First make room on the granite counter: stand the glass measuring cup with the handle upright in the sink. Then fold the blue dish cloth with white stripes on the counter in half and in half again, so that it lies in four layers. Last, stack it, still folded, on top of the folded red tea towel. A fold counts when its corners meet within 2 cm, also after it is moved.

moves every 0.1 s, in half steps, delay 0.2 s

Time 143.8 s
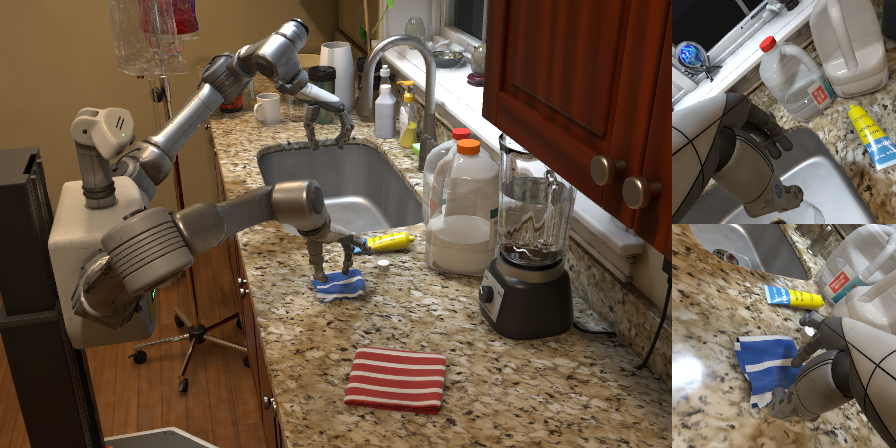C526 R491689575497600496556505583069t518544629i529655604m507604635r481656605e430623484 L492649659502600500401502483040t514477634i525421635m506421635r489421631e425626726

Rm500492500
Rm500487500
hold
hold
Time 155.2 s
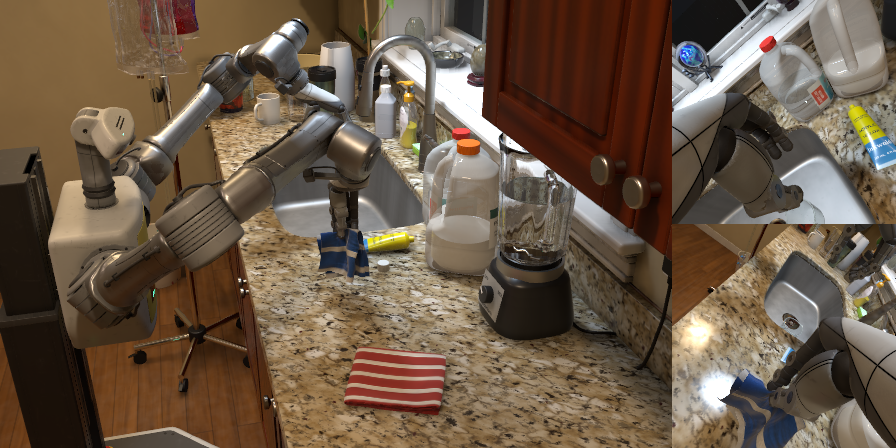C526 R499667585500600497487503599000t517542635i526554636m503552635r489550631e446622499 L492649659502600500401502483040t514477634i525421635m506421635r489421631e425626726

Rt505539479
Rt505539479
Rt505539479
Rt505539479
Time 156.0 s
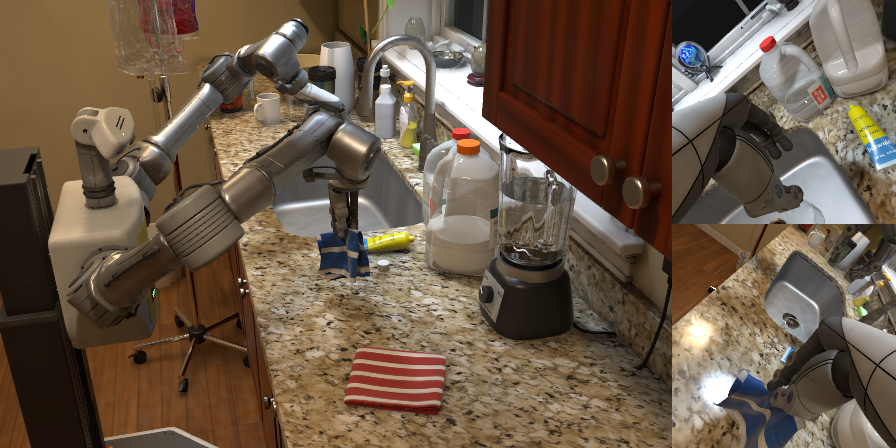C526 R499667585500600497487503599000t517542635i526554636m504552635r489551631e446622499 L492649659502600500401502483040t514477634i525421635m506421635r489421631e425626726

Rt505539479
Rt505539479
Rt505539479
Rt505539479
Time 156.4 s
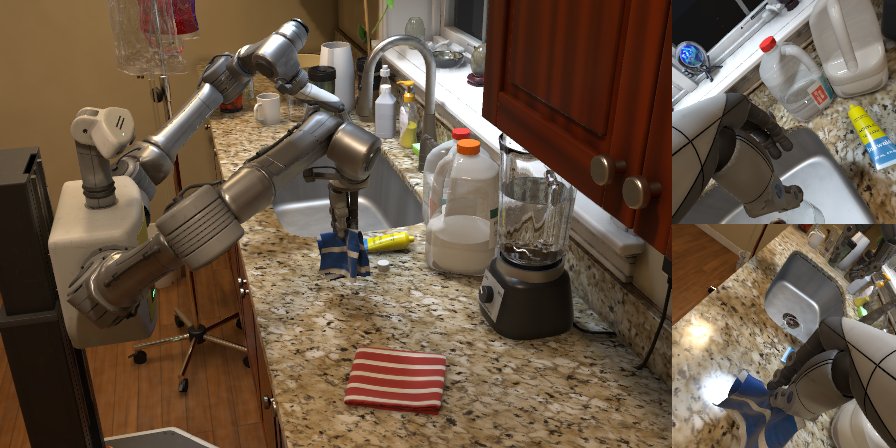C526 R499667585500600497487503599000t517542635i526554636m504552635r489551631e446622499 L492649659502600500401502483040t514477634i525421635m506421635r489421631e425626726

Rt505539479
Rt505539479
Rt505539479
Rt505539479
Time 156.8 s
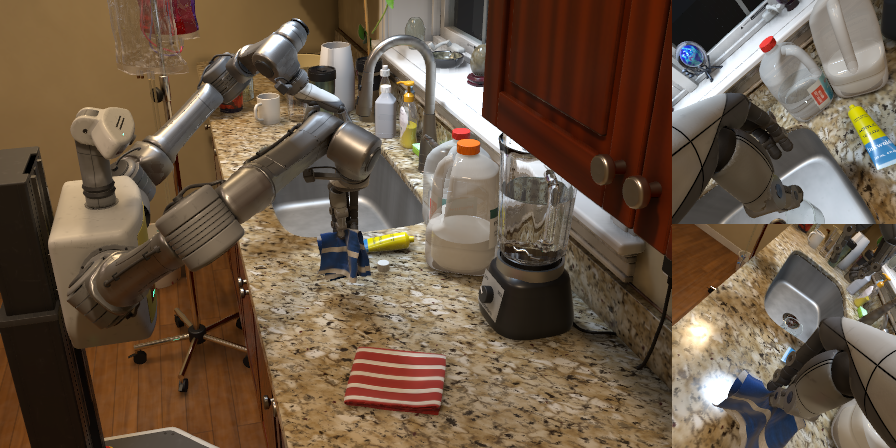C526 R499667585500600497487503599000t517542635i526554636m504552635r489551631e446622499 L492649659502600500401502483040t514477634i525421635m506421635r489421631e425626726

Rt505539479
Rt505539479
R499498489t505539479
R503498457501504498500t505539479
R508498424501508498500t505539479e482524454
R511496403500510500500t505539479
R515496396500512500500t505539479
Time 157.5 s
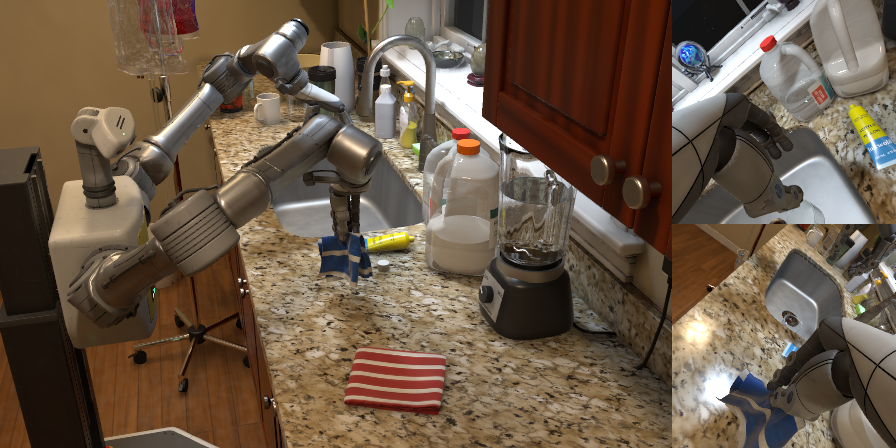C526 R500667576501600498489502599000t517542635i526554636m504552635r489551631e443625493 L492649659502600500401502483040t514477634i525421635m506421635r489421631e425626727

R515496396500512500500t505539479
R513496394500510500500t505539479
R513496394500512500500t505539479
R513496394500512500500t505539479
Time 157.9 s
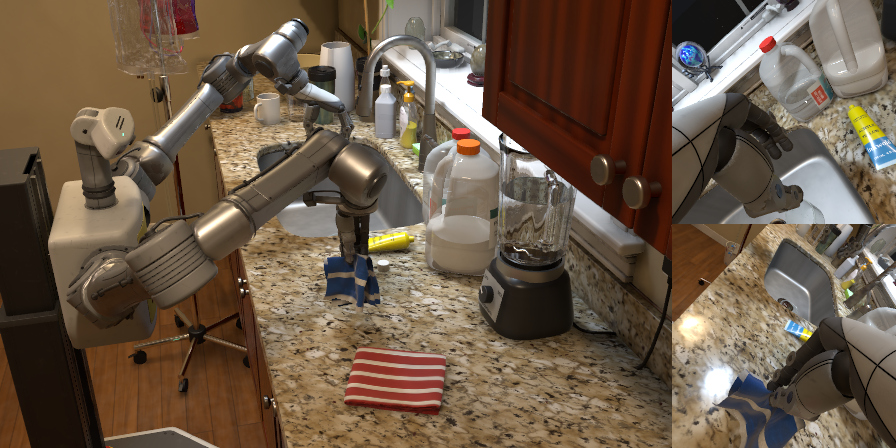C526 R504667553500600499498501600000t517542635i526554636m504552635r489551631e436630482 L492649659502600500401502483040t514477634i525421635m506421635r489421631e425626727

R513496394500512500500t505539479
R516496394499510502500t505539479
R515494396499510502500t505539479
R515496396498512499500t505539479
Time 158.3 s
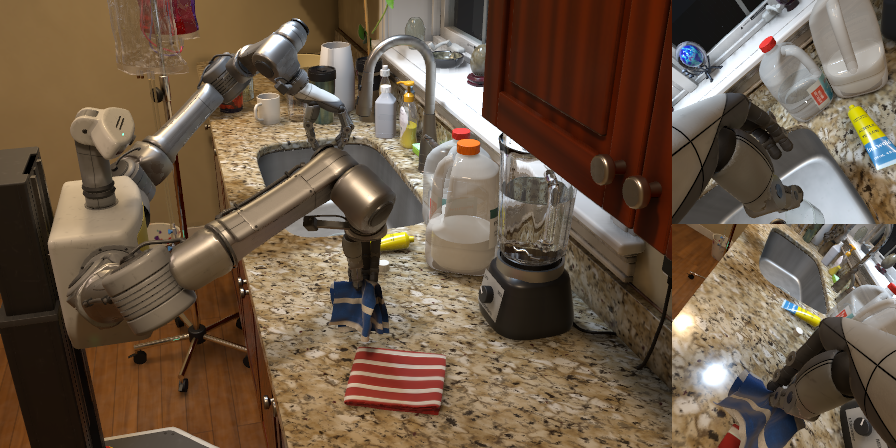C526 R507667529500600500507500600000t517542635i526554636m504552635r489551631e430635475 L492649659502600500401502483040t514477634i525421635m506421635r489421631e425626726

R515496396498512499500t505539479
R513494394499512502500t505539479
R513496394499512502500t505539479
R514504408498510499500t505539479
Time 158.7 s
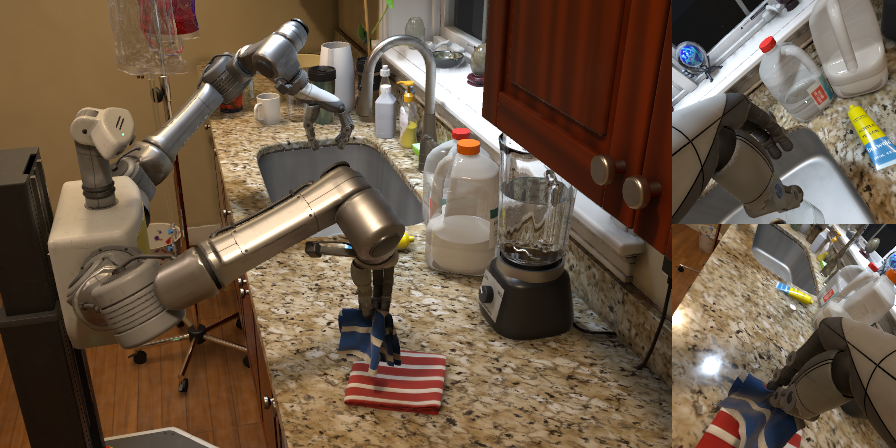C526 R511666506500600501516499599000t517542635i526554636m504552635r489551631e428637472 L492649659502600500401502483040t514477634i525421635m506421635r489421631e425626727

R513522442498508499500t505539479
R513534485t505539479
R512536529497502500500t505539479
R512532556t505539479
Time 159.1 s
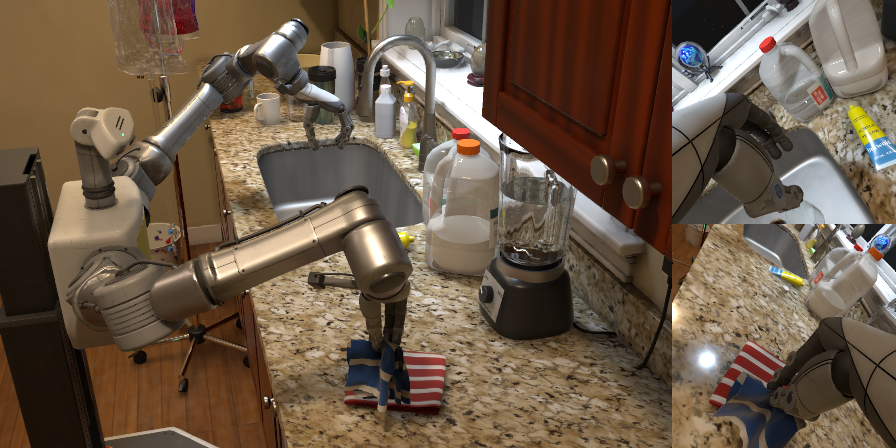C526 R514671492500600501521499598000t517542635i526554636m504552635r489551631e428638472 L492649659502600500401502483040t514477634i525421635m506421635r489421631e425626727

R511530563t505539479
R510532562t505539479
R508538555t505539479
R509542550t505539479e512490513
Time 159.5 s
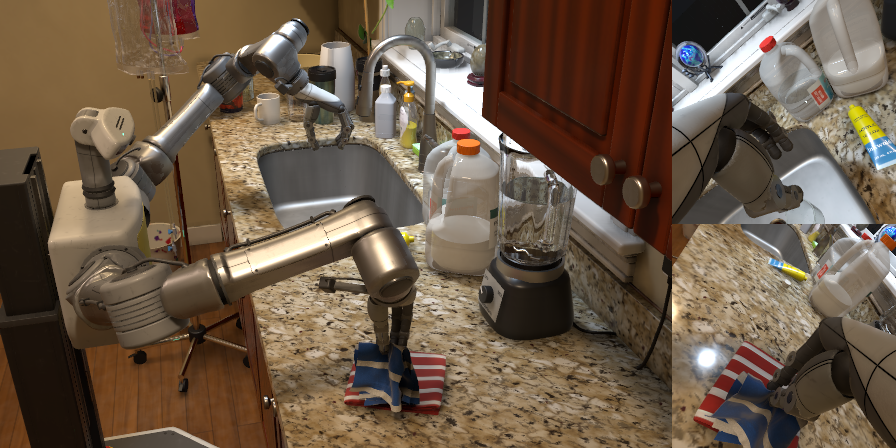C526 R517679505499600500522501598000t517542635i526554636m504552635r489551631e430638473 L492649659502600500401502483040t514477634i525421635m506421635r489421631e425626727

R507544549t505539479e515486516
R507542549t505539479
R507542546t505539479
R504534538t505539479
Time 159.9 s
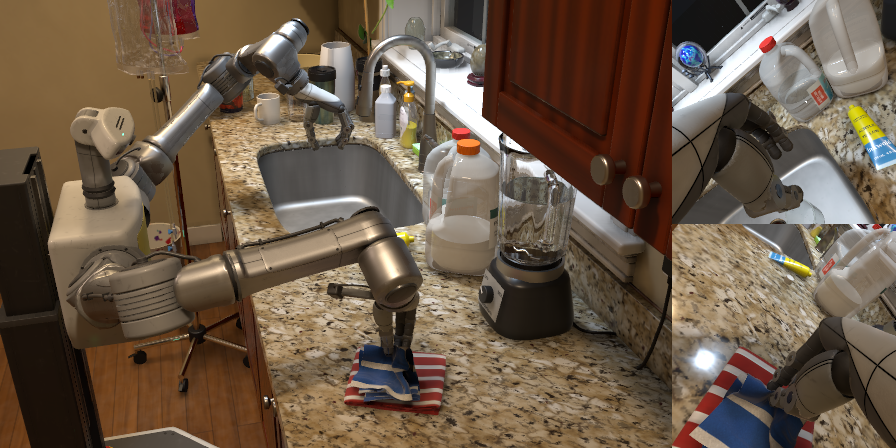C526 R519689515499600500522501598000t517542635i526554636m504552635r489551631e432636475 L492649659502600500401502483040t514477634i525421635m506421635r489421631e425626727

R501516520t505539479
R498502506t505539479
Rt505539479
Rt505539479
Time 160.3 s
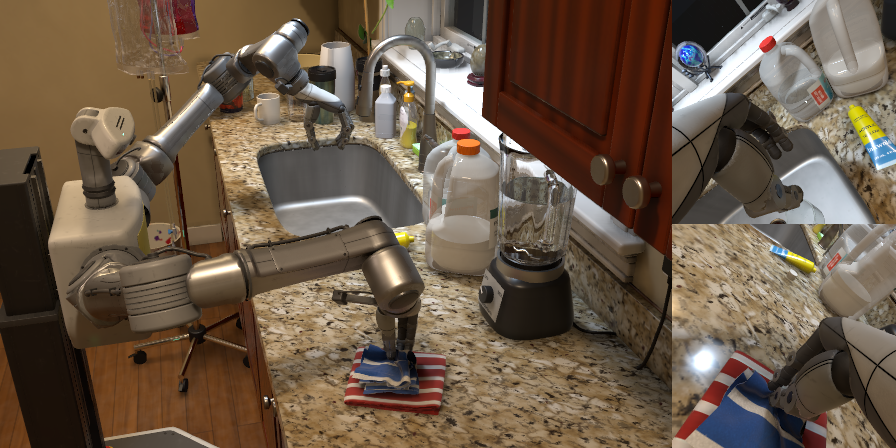C526 R521694520500600500522500598000t517542635i526554636m504552635r489551631e434636477 L492649659502600500401502483040t514477634i525421635m506421635r489421631e425626727

Rt505539479
Rt505539479
R497496503t505539479
Rt505539479
Rt505539479
Rt505539479
Rt505539479
Rt505539479
R499500502t503530485i495484492m502494496r500505501
R499502502t500506496i499503499m502508500r500512501
Rt497484500i500521501m502524502r500522500
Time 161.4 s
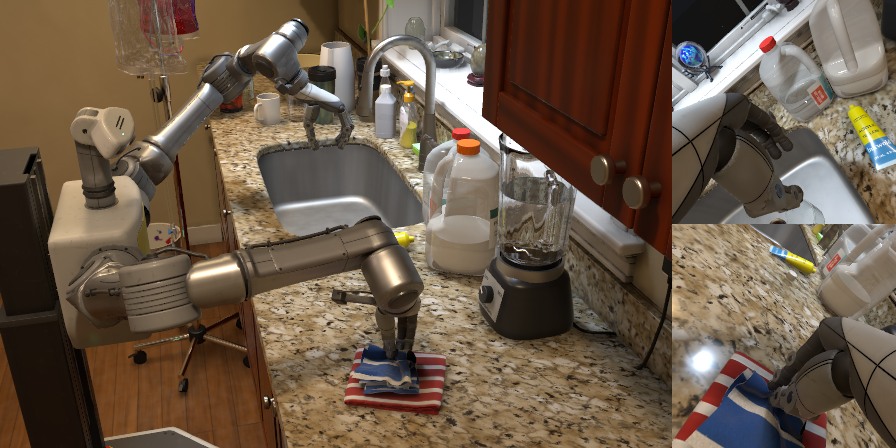C526 R521694520500600500522500598000t517543635i526554636m504552635r489551631e434636477 L492649659502600500401502483040t514477634i525421635m506421635r489421631e425626727

Rt497479500i498521499m501520500r500524501
Rt497479501i499519499m501516499r500514499
Rt499491500i499508499r500506499
Rt500498500i500502500m500502500r500501499
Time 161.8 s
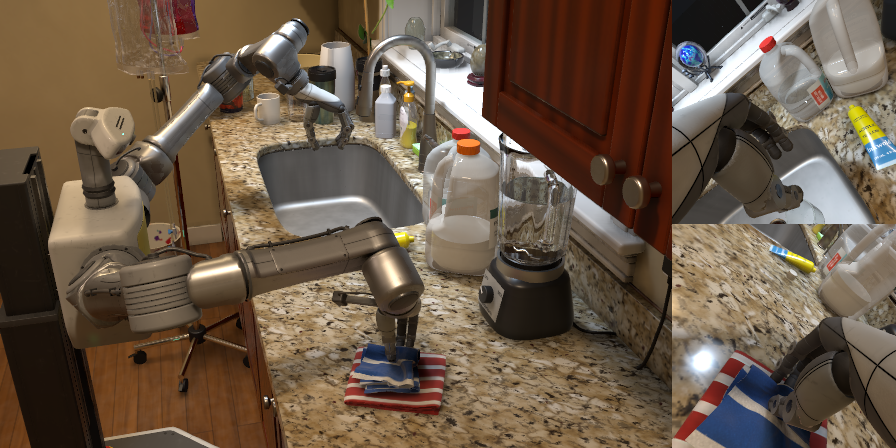C526 R521694520500600500522500598030t515528634i526574635m506574636r489576633e434636477 L492649659502600500401502483040t514477634i525421635m506421635r489421631e425626727

hold
hold
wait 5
R495482496
R494464492
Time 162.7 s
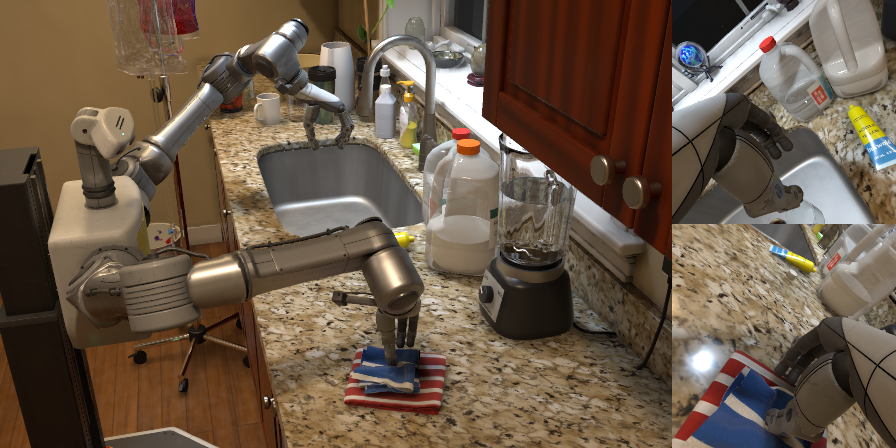C526 R521694520500600500522500598038t514523634i525578635m506578635r489578631e434636477 L492649659502600500401502483040t514477634i525421635m506421635r489421631e425626727

R494456489
R494456489
R495470493
hold
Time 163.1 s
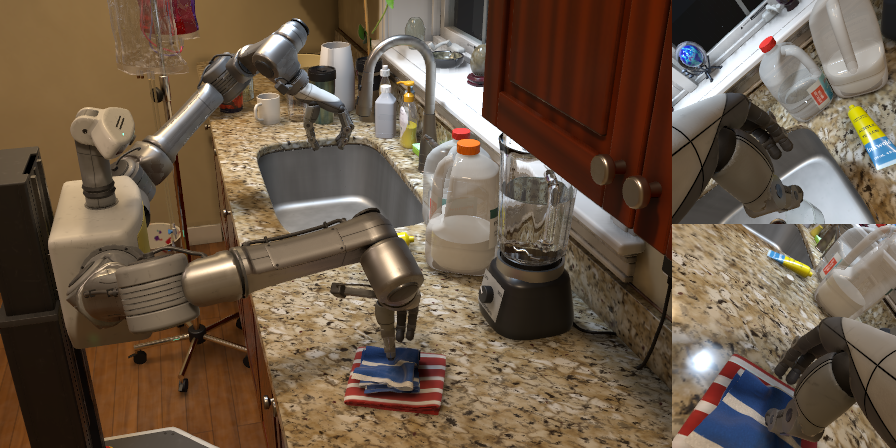C526 R520687518500600500522500598038t514523634i525578635m506578635r489578631e433635476 L492649659502600500401502483040t514477634i525421635m506421635r489421631e425626727

R499496502
hold
Ri500505500m500505500r500505500
R496498502i499516501m500513501r500515501
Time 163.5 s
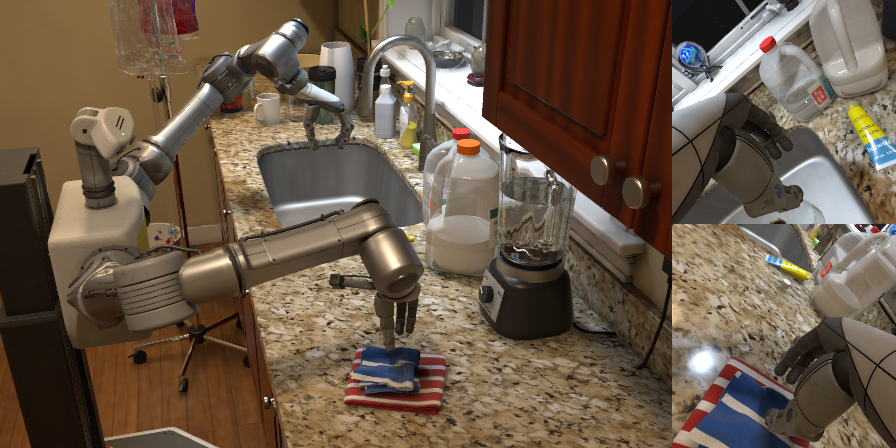C526 R520685517500600500522500598038t514523634i525578635m506578635r489578631e433635477 L492649659502600500401502483040t514477634i525421635m506421635r489421631e425626727

Rm500516502r500516501
Ri499517499m499517501r499516500
Ri500517498m499517500r497516499
Ri501516497m499517499r497516498
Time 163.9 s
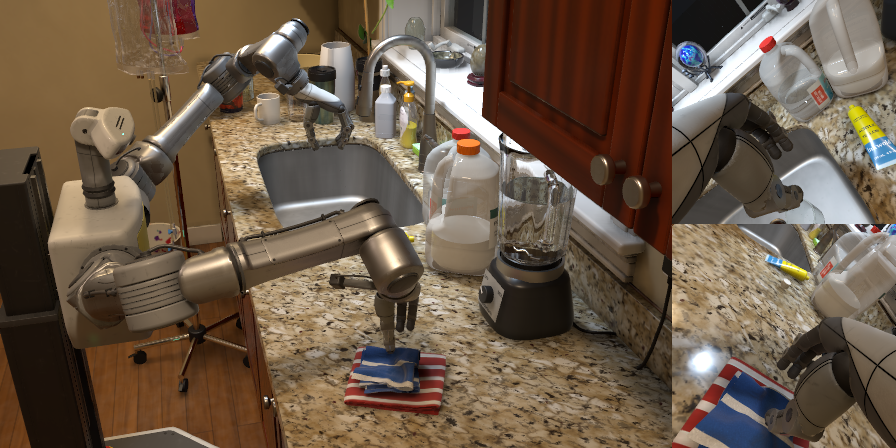C526 R520685517500600500522500598054t514523634i524593636m506593637r489594633e433635477 L492649659502600500401502483040t514477634i525421635m506421635r489421631e425626727

Ri501516496m499517498r498516497
Ri501516495m500517497r498516495
Ri501516494m500517496r499516494
Ri501515493m500517495r499516493
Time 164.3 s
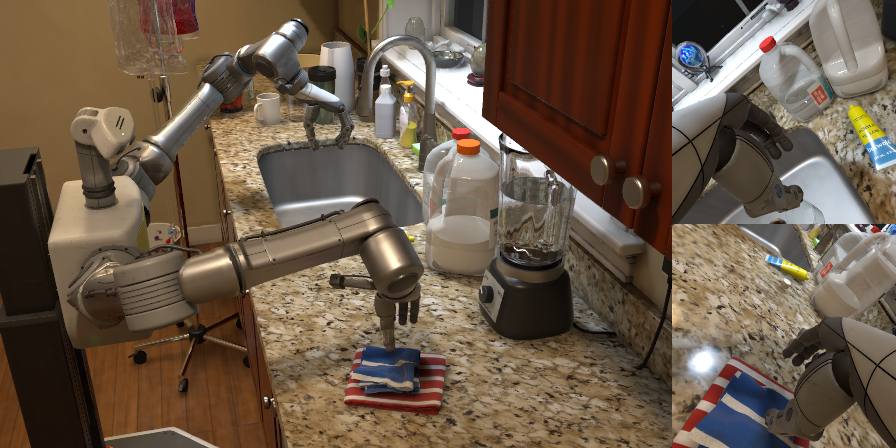C526 R520685517500600500522500598076t514523634i525615632m505615636r485615630e433635477 L492649659502600500401502483040t514477634i525421635m506421635r489421631e425626727

Ri501515491m500516493r499515492
Ri501514491m500516492r499514492
Ri501513491m500513493r499510494
R496498502i501511490m500509495r499507496
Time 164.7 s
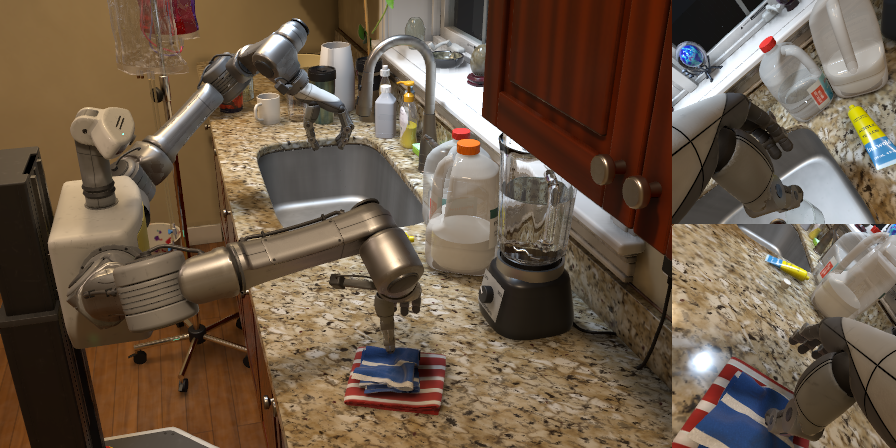C526 R520685517500600500522500598097t514523634i527636622m505637629r484636620e433635477 L492649659502600500401502483040t514477634i525421635m506421635r489421631e425626727

R476504503501500498500i501507494m500507497r499505497
R455512506504500498500m500505498r499505497
R455520506507500498500m500505497r500505496
R470528503m500505496
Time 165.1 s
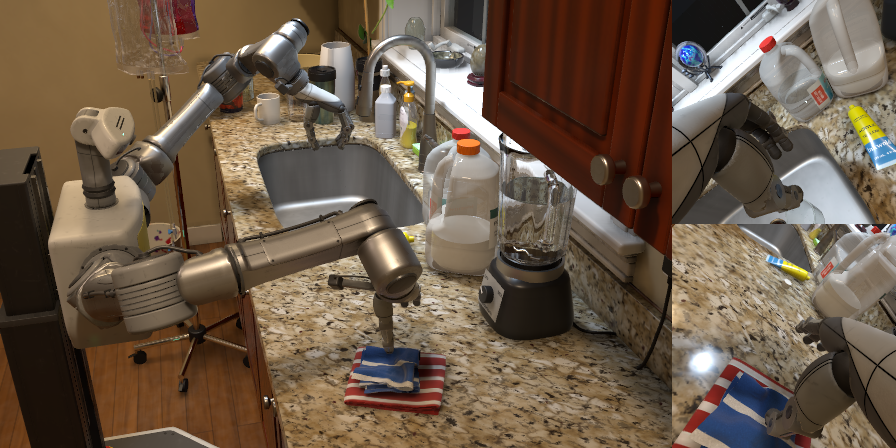C526 R517686518500600501522499598104t514523634i528649611m505651622r483646614e429637473 L492649659502600500401502483040t514477634i525421635m506421635r489421631e425626727

R487530502m500505497
R495530503
R497518503
R497504500
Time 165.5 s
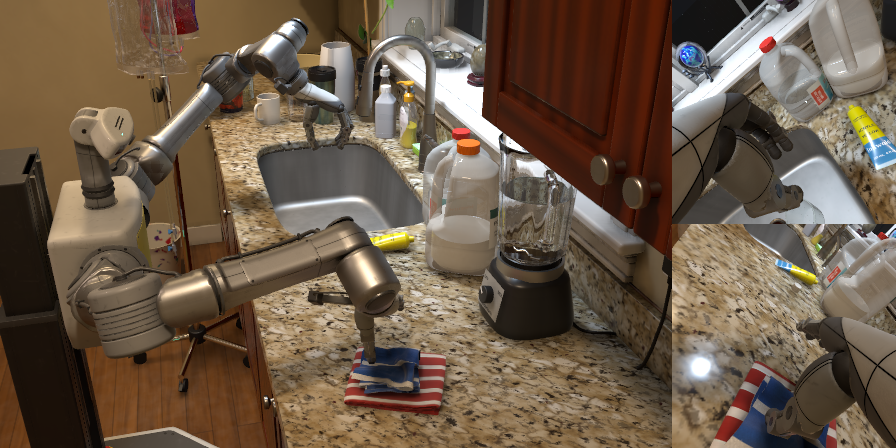C526 R512692518501600503522497598104t514523634i528650611m505658618r483651611e426640470 L492649659502600500401502483040t514477634i525421635m506421635r489421631e425626727

hold
hold
hold
R500498497
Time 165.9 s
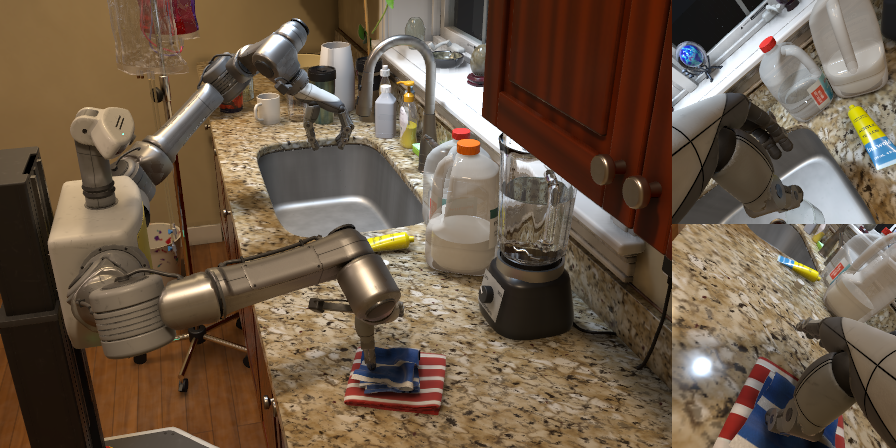C526 R512694518501600503522497598104t514524634i528650611m505658618r483651611e426641469 L492649659502600500401502483040t514477634i525421635m506421635r489421631e425626727

R501498490
R502498489
R502498489
R501498490
R502498491
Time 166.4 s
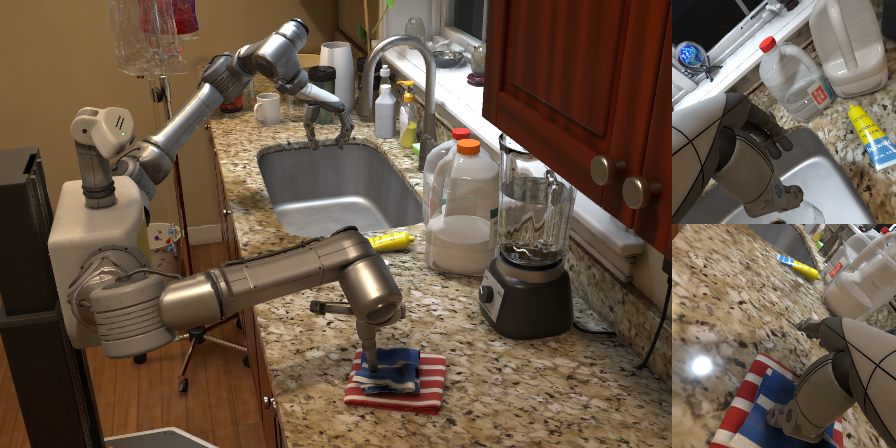C526 R513694516501600503522496598104t514523634i528650611m505658618r483651611e426641470 L492649659502600500401502483040t514477634i525421635m506421635r489421631e425626727

hold
R498498499
hold
hold
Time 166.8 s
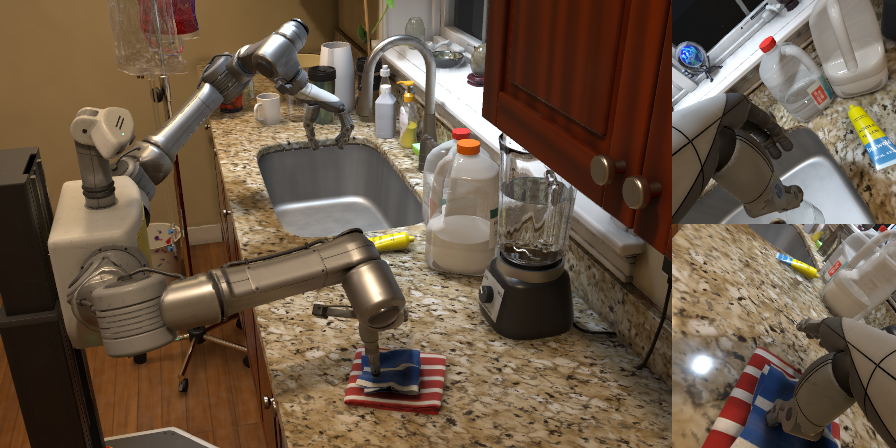C526 R514694514501600503522496598104t514523634i528650611m505658618r483651611e426640470 L492649659502600500401502483040t514477634i525421635m506421635r489421631e425626727

R497480503
R496464502
R496462499500506500500
R497468495500514500500
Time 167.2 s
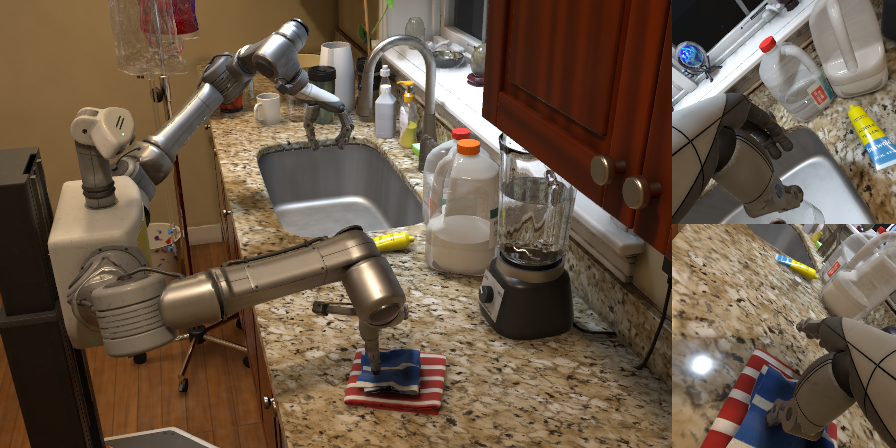C526 R513691514501600503522497598104t514523634i528650611m505658618r483651611e426640470 L492649659502600500401502483040t514477634i525421635m506421635r489421631e425626727

R495478490500524500500
R493488486501532498500
R495494485501534498500
R495498485500536500500
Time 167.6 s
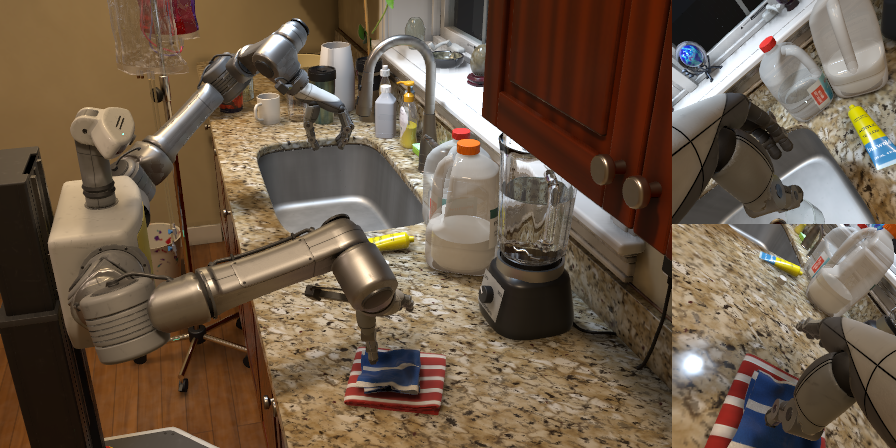C526 R513686512501600504538496592104t514523634i528650611m505658618r483651611e421643466 L492649659502600500401502483040t514477634i525421635m506421635r489421631e425626727

R493498486498536499500
R492498485498536499500
R493498483501536498500
R495498485501536498500
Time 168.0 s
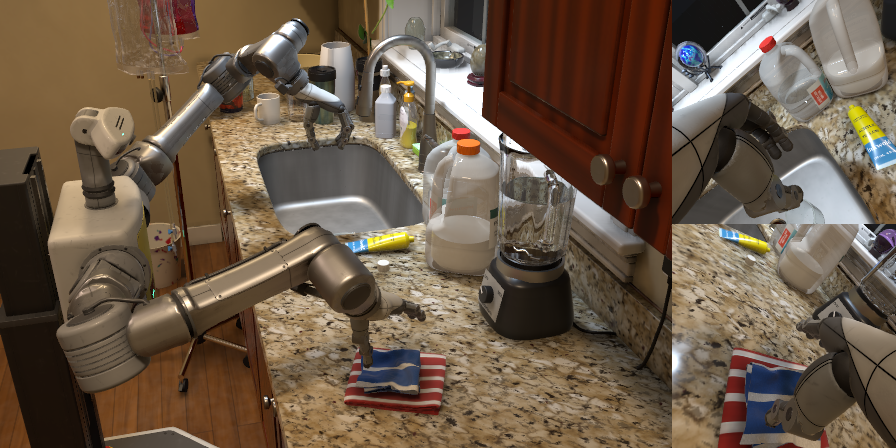C526 R512686508502600503562496578104t514523634i528650611m505658618r483651611e415650461 L492649659502600500401502483040t514477634i525421635m506421635r489421631e425626727

R495498485500536500500
R492498485500536500500
R492498485498536499500e480510493
R495498485498538499500
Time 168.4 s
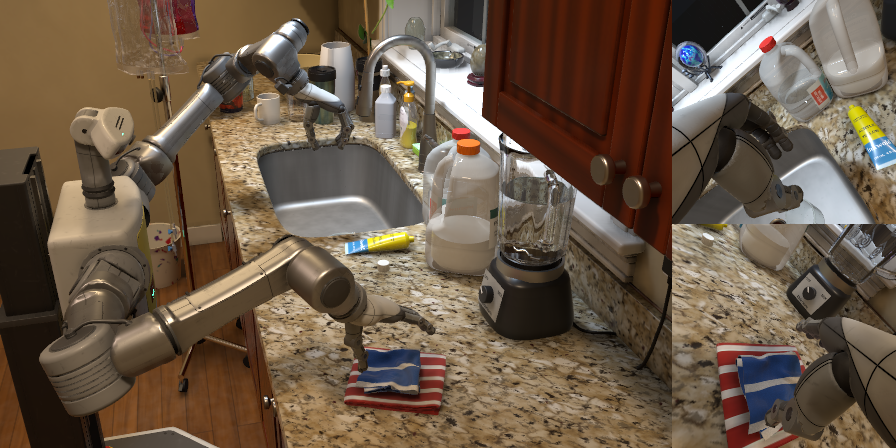C526 R512686504503600503581496558104t514523634i528650611m505658618r483651611e410656458 L492649659502600500401502483040t514477634i525421635m506421635r489421631e425626727

R495498485500538500500
R495498485501536498500
R495498485500536497500
R493498486498534499500
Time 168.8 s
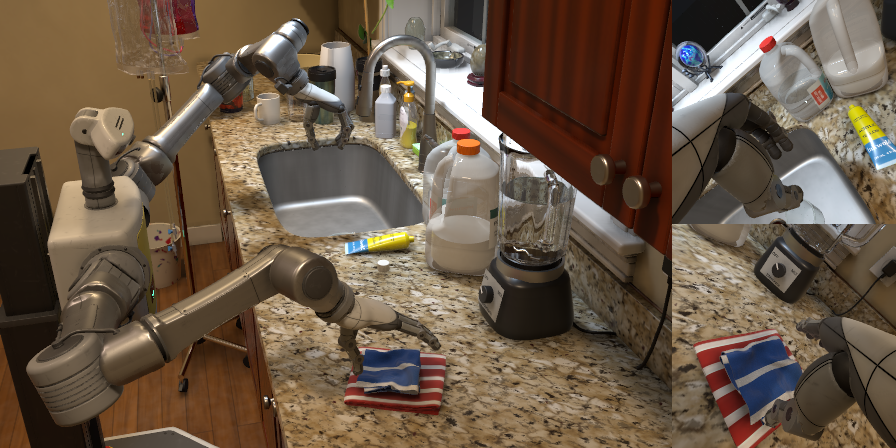C526 R511686500505600502594495533104t514523634i528650611m505658618r483651611e406658457 L492649659502600500401502483040t514477634i525421635m506421635r489421631e425626727

R494498489500530500500
R495498490500524500500
R497498495500514500500
hold
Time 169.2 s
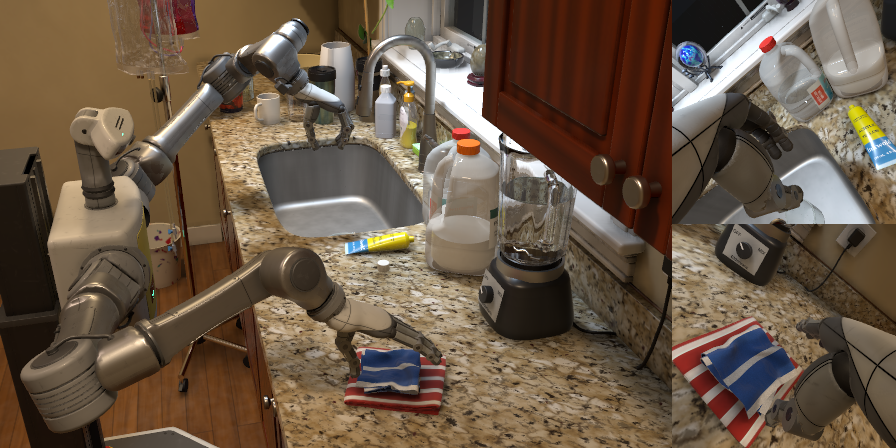C526 R510686497506600501599494510104t514523634i528650611m505658618r483651611e405659456 L492649659502600500401502483040t514477634i525421635m506421635r489421631e425626727

hold
Rt500499502i499493506m499508492r498506494
Rt501509502i499490508
Rt502510500i499487510
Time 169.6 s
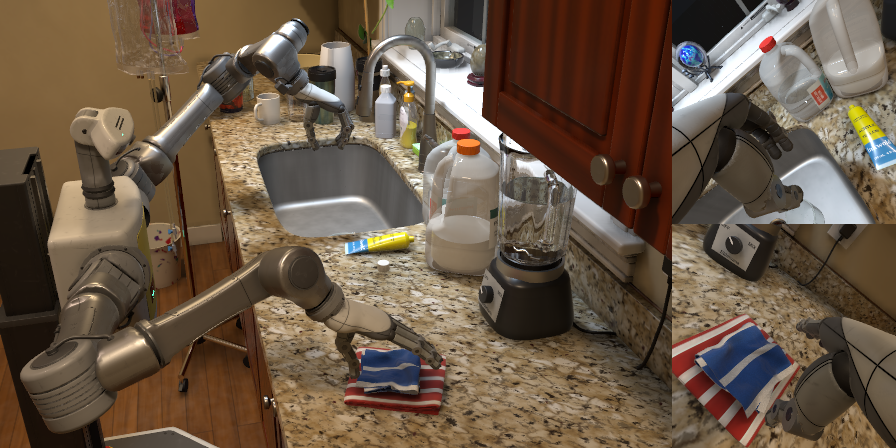C526 R510687497505600501600495508104t514522636i528648613m505660616r482652609e405659456 L492649659502600500401502483040t514477634i525421635m506421635r489421631e425626727

Rt500497501i501486510
Rt499495502i501485509
Ri500485507
Rt500497500i499484507
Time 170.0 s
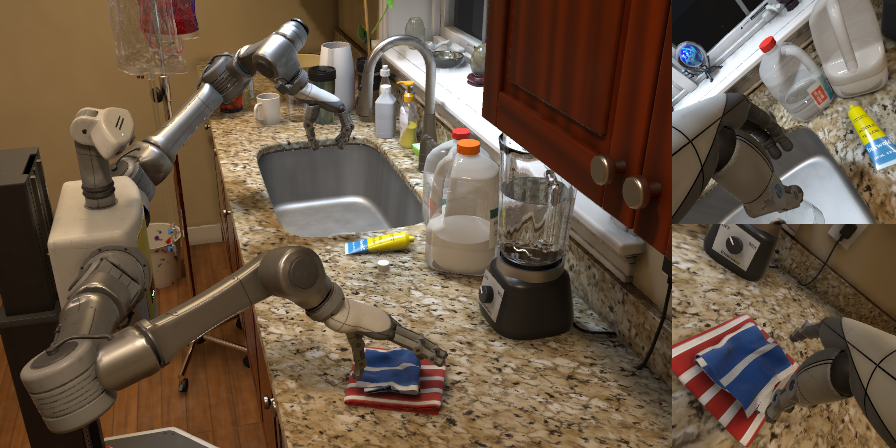C526 R510687497505600501600495508104t514524638i528629627m504666610r481656605e405659456 L492649659502600500401502483040t514477634i525421635m506421635r489421631e425626727

Rt500501499i499484505
Rt500500499i499484504
Rt499497500i498484503
Rt499495500i498484502
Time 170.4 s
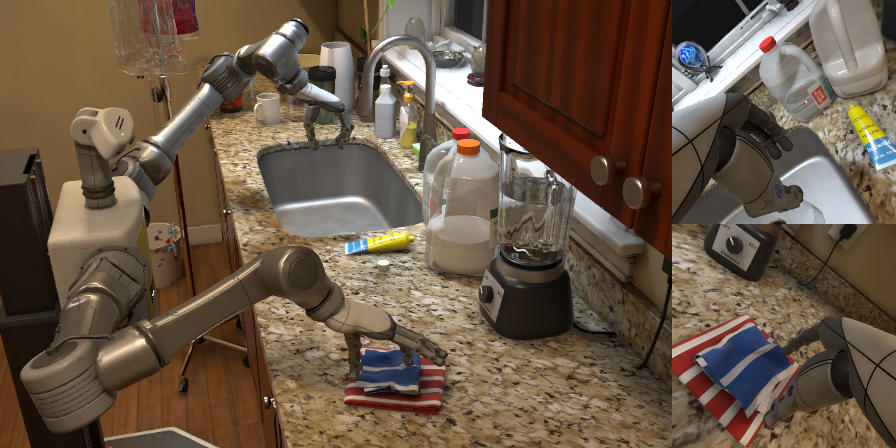C526 R510687497505600501600495508097t514523638i527608634m504666610r481656605e405659456 L492649659502600500401502483040t514477634i525421635m506421635r489421631e425626727

Rt499494500i499486501
Rt497477497i500495500
Ri500495499
Rt498488498
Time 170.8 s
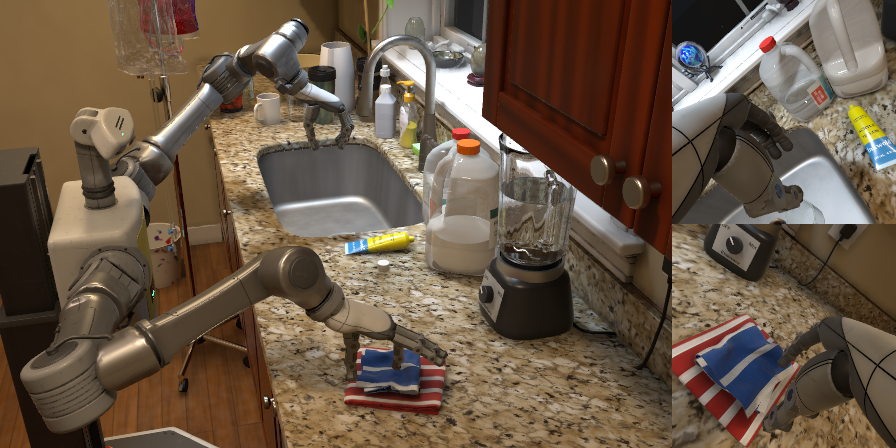C526 R510687497505600501600495508099t512513637i525591636m504666610r481656605e405659456 L492649659502600500401502483040t514477634i525421635m506421635r489421631e425626727

Rt499493497i500497500
Rt501508501
Rt503519503
Rt503520503
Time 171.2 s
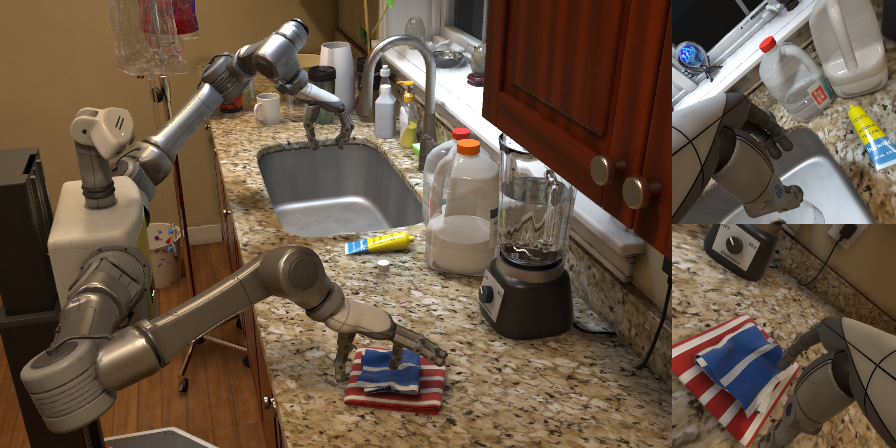C526 R510687497505600501600495508104t510500635i525587636m504666610r481656605e405659456 L492649659502600500401502483040t514477634i525421635m506421635r489421631e425626727

hold
hold
Rt500501500
Rt500499500
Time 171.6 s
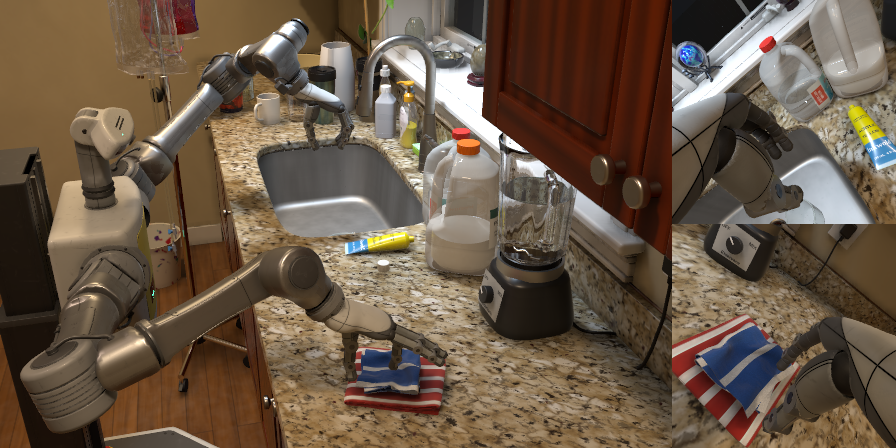C526 R510687497505600501600495508091t513519638i525587636m504666610r481656605e405659456 L492649659502600500401502483040t514477634i525421635m506421635r489421631e425626727

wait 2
Rt496476497
Rt498488499
Rt499492498
Rt502511500
Rt503518501
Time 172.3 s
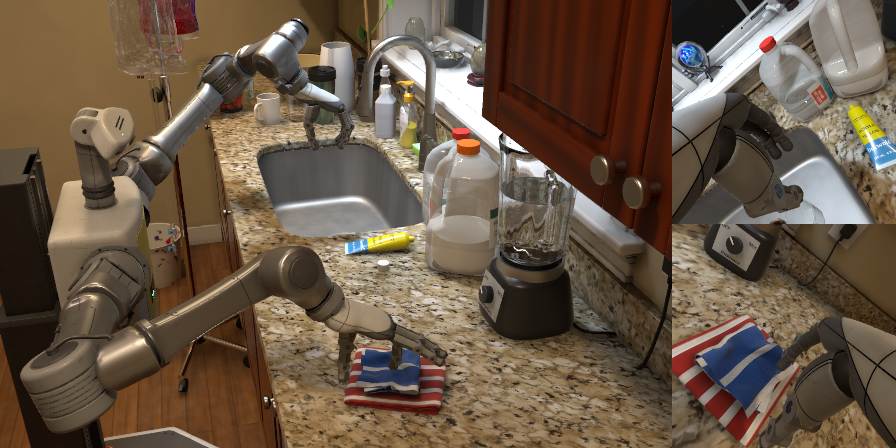C526 R510687497505600501600495508104t511505636i525587636m504666610r481656605e405659456 L492649659502600500401502483040t514477634i525421635m506421635r489421631e425626727

Rt502515501
hold
Rt500501500
Rt500498500
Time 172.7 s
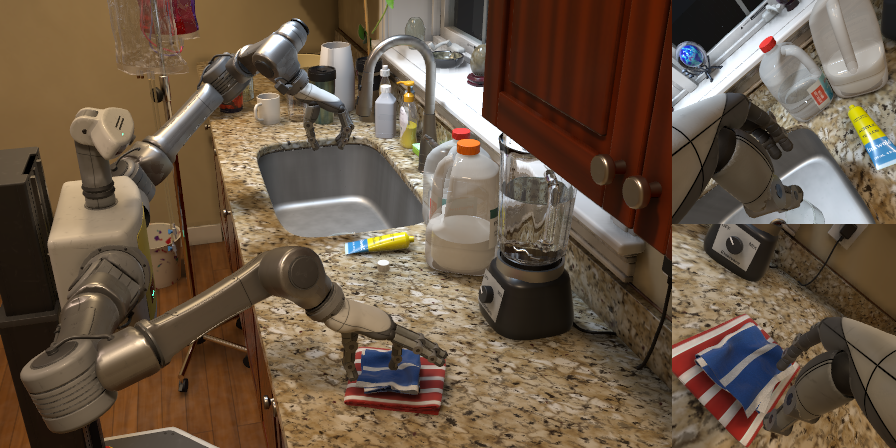C526 R510687497505600501600495508088t514522637i525587636m504666610r481656605e405659456 L492649659502600500401502483040t514477634i525421635m506421635r489421631e425626727

hold
Rt500498500
hold
Rt497478497i500498500m501476518r506475519
R497496500498502499500t495468495i500495500m502442525r508458525
R496492502498504499500t497477497i500492500m502444519r506461520
R497490503500506500500t498486496i500490500m501465506r502476508
